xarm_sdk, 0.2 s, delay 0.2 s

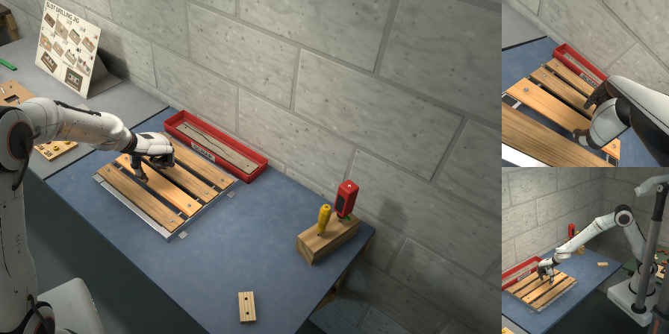R 491 451 948, 0 -2 -100, 96 29 -1, 36, tips 22 27 177, 21 106 178, 9 62 105, -14 57 93, -30 55 84. Base. Camera 251 -463 1875, 39 59 -71, 84 -54 2
arm.set_servo_cartesian([491.0, 450.6, 948.4, -179.6, 1.2, 107.1])
arm.set_gripper_position(223)
arm.move_thumb(21.6, 26.9, 176.8)
arm.move_index(21.3, 106.0, 177.7)
arm.move_middle(9.2, 61.7, 105.1)
arm.move_ring(-14.0, 57.0, 93.1)
arm.move_little(-30.0, 55.5, 84.1)
base.move(0.0, 0.0, 0.0)

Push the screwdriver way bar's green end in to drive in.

arm.set_servo_cartesian([504.3, 404.1, 942.6, -175.2, 0.9, 107.2])
arm.set_gripper_position(225)
arm.move_thumb(21.5, 26.7, 176.8)
arm.move_middle(9.2, 61.7, 105.3)
arm.move_ring(-14.0, 57.0, 93.4)
arm.move_little(-29.5, 55.5, 84.1)
